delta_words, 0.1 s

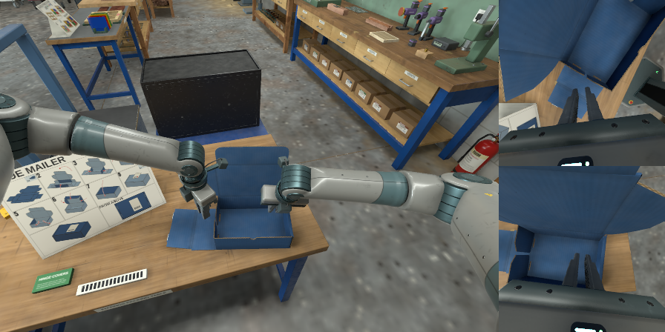R 84 661 436, -11 94 33, 99 11 1, 14. L -149 646 413, -2 100 6, 64 6 -77, 18. Base. Head 0 46. Camera 769, 0 72 69, 100 0 0

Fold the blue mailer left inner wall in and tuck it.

R left 16 down 50 near 4 tipnear 4 tipleft 2 close 14 L left 17 up 2 near 12 tipnear 1 ccw 21 tipright 1 close 7 B500500500
